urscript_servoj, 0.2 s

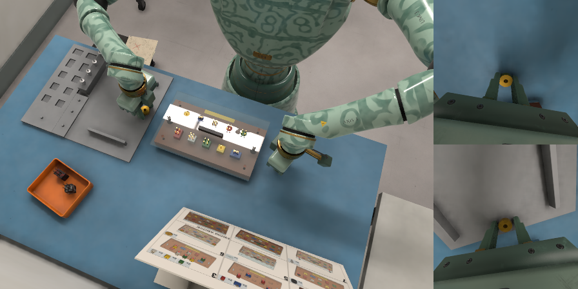R joints 57 55 -52 117 113 -125 -164, 441 -276 840, -1 0 -100, -98 19 1, 34. L joints 118 27 -129 105 116 -66 156, 480 143 834, 0 0 -100, 93 -38 0, 24. Torso joints 256. Base. Camera 811 73 1671, -37 -13 -92, -31 95 -1
servoj([0.9991, 0.9567, -0.9139, 2.0363, 1.9639, -2.1795, -2.8544]) # right
rq_move(177) # right
servoj([2.0539, 0.4661, -2.2543, 1.8306, 2.0224, -1.1491, 2.7307]) # left
rq_move(199) # left
set_torso([0.256])
set_base([0.000, 0.000, 0.0000])

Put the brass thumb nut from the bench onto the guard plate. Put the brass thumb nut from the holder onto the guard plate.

servoj([0.9995, 0.9577, -0.9132, 2.0356, 1.9648, -2.1795, -2.8556]) # right
rq_move(255) # right
rq_move(254) # left
set_base([0.000, 0.000, -0.0001])
